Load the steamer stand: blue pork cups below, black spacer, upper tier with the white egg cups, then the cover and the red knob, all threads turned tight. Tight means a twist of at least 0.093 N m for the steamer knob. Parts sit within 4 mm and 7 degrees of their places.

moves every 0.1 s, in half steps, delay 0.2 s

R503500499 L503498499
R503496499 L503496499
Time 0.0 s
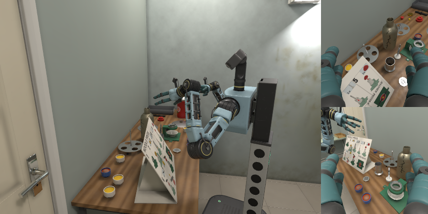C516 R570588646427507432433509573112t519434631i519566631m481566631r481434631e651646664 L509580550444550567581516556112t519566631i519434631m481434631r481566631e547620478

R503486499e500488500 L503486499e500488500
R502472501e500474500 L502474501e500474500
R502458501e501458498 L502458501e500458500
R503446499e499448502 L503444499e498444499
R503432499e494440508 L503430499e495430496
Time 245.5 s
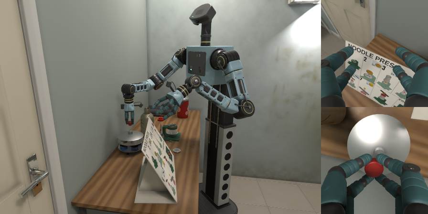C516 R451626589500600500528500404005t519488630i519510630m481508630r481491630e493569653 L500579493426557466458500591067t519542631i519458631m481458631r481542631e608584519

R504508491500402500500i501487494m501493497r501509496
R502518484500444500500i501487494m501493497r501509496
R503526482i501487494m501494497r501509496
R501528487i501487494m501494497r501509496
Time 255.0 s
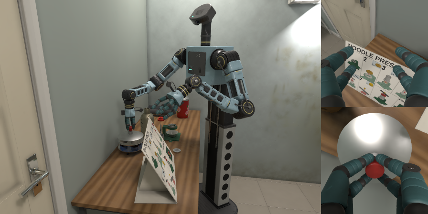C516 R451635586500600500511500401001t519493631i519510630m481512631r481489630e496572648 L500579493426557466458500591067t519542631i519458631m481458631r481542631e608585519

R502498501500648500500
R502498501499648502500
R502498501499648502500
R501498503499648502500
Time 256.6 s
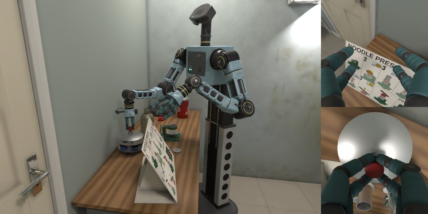C516 R451635586500600499504501600000t520493630i519510630m481511631r481489630e512580633 L500579493426557466458500591067t519542631i519458631m481458631r481542631e608584519

R504498502502606501500t499502498i500495497m500494497r500506497
R504498502502566501500t499492500i500505500m500504500r500496500
Rt499486501i500512501m500511501r500490501
R502498501t499486501i500513502m500512501r500489501
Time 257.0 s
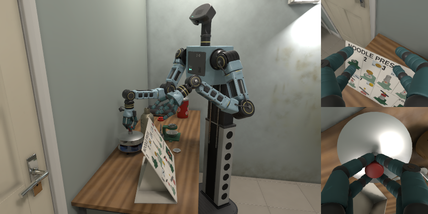C516 R451635586500600500563500578003t520491630i519510630m481511630r481488630e516580628 L500579493426557466458500591067t519542631i519458631m481458631r481542631e608584519

Rt499488500i500511501r500489500
Rt499496500i500505500m500504500r500495500
Ri500501500r500499500
Rt500502500
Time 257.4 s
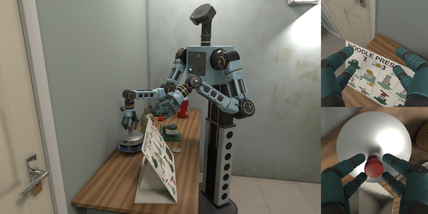C516 R452635586500600500567500575030t518476631i519523631m481522631r481477631e516580628 L500579493426557466458500591067t519542631i519458631m481458631r481542631e608584519

hold
hold
hold
R499500502
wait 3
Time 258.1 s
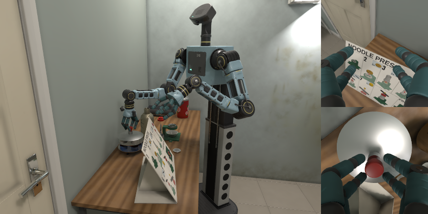C516 R451635586500600500566500575028t518478631i519522631m481522631r481478631e515579628 L500579493426557466458500591067t519542631i519458631m481458631r481542631e608584519

hold
R503498503500458500500
R501498503500414500500e481502525
R501498503500378500500
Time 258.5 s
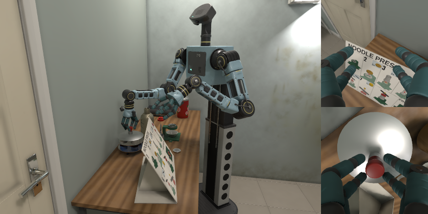C516 R451635586500600500564500577028t518478631i519522631m481522631r481478631e515580628 L500579493426557466458500591067t519542631i519458631m481458631r481542631e608584519

R501498503500366500500
R501500503500364500500
R501500503500362500500
R501500503498362499500
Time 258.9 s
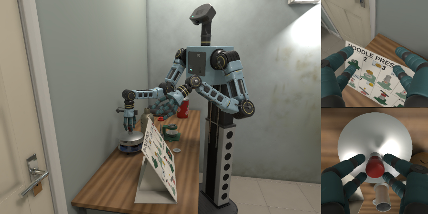C516 R451635586499600501499499600028t518478631i519522631m481522631r481478631e512580633 L500579493426557466458500591067t519542631i519458631m481458631r481542631e608585519

R501498503498362499500
R501498503500362500500
R501498503500362500500e468488530
R503500503500362500500
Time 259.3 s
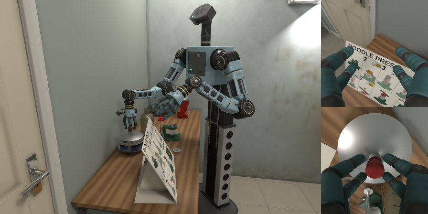C516 R451635585499600500430499571028t518478631i519522631m481522631r481478631e508579638 L500579493426557466458500591067t519542631i519458631m481458631r481542631e608585519

R501500503501362498500
R501498503501362498500
R501498503501362498500
R501498503500362500500
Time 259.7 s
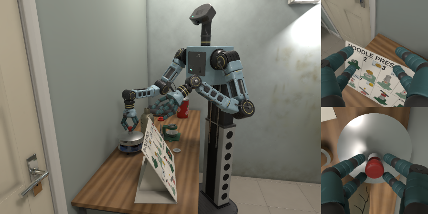C516 R451635586499600500400499502028t518478631i519522631m481522631r481478631e503577642 L500579493426557466458500591067t519542631i519458631m481458631r481542631e608585519

R501500503500362500500
R501498503500362500500
R501498503500362500500
R501498503501362498500
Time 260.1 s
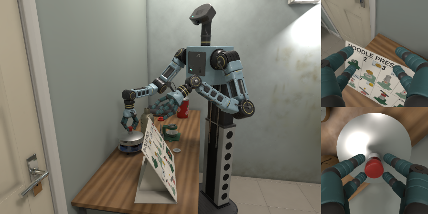C516 R451635586499600500427499432028t518478631i519522631m481522631r481478631e500575645 L500579493426557466458500591067t519542631i519458631m481458631r481542631e608585519

R501498503501362498500
R501500503501362498500
R501498503500362500500
R501498503500360500500
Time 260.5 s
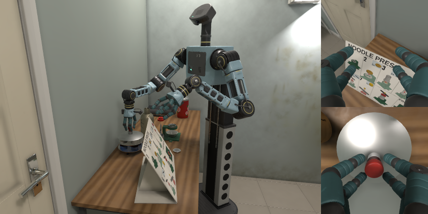C516 R451635586500600500495500400028t518478631i519522631m481522631r481478631e496572648 L500579493426557466458500591067t519542631i519458631m481458631r481542631e608585519

R501498503500360500500
R502498501500362500500
R502498501500362500500
R502500501500362500500
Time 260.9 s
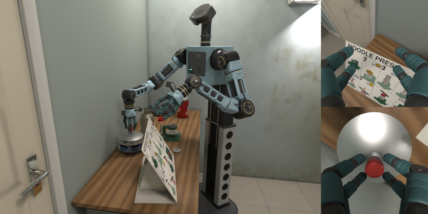C516 R451635586500600500566500425028t518478631i519522631m481522631r481478631e493569649 L500579493426557466458500591067t519542631i519458631m481458631r481542631e608585519

R501498503500362500500t500505500i500495500m500495500r500505500
R501500503500362500500
R501498503500368500500i500495500m500495500r500505500
R502498501500406500500t500505500i500495500m500495500r500505500
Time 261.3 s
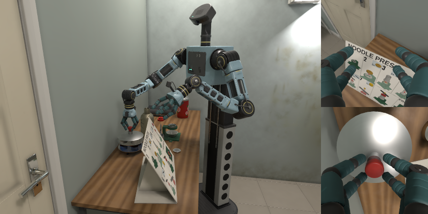C516 R451635586500600500600500492022t518481631i519519631m481519631r481481631e491566650 L500579493426557466458500591067t519542631i519458631m481458631r481542631e608585519

R501498503500452500500t500505500i500495500m500495500r500505500
R501500503500488500500t500505500i500495500m500495500r500505500
R501500503500512500500t500505500i500495500m500495500r500505500
R502498501500552500500t500505500i500499500m500499500r500505500
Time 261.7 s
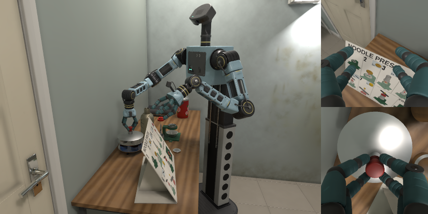C516 R451635586500600500595500531011t518487631i519514631m481514631r481486631e490565651 L500579493426557466458500591067t519542631i519458631m481458631r481542631e608585519

R502498501500594500500t500501499i500497499m500496499r500502499
R504500502500626500500t500504498i500492497m500491496r500507497
R504500502500642500500t500507496i500487494m500486494r500511495e511514494
R502500501500646500500i500486494m500486494r500512495
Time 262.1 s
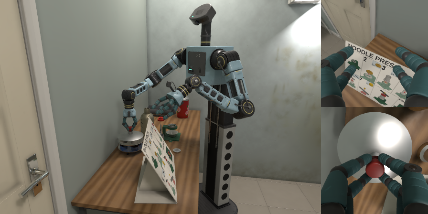C516 R451635586500600500600500491009t518488631i519513631m481513631r481489631e491566650 L500579493426557466458500591067t519542631i519458631m481458631r481542631e608585519

R501498503500648500500t500508497r500512495
R501498503499648502500
R501498503499648502500t500506498i500490496m500491496r500510495
R502498501500648500500t500503499i500493497m500493497r500507497
